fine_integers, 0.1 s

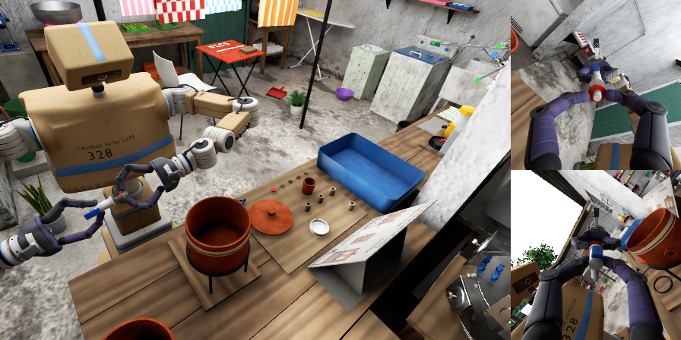R 430 -139 385, 0 98 17, 50 15 -85, 14, tips 0 -15 145, 0 15 146. L 431 -77 395, 2 -99 -16, -50 -15 85, 20, tips 0 21 131, 0 -16 130. Base. Camera 970 -132 907, -57 50 -65, 60 79 9
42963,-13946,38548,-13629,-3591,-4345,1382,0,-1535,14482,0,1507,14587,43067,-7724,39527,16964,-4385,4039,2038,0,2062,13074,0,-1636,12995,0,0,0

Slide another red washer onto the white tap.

42951,-13944,38556,-13629,-3585,-4326,0,0,1013,13065,0,-2332,12161,43131,-8649,39395,16966,-4374,4049,557,0,1626,12820,0,-1037,12777,0,-2,0
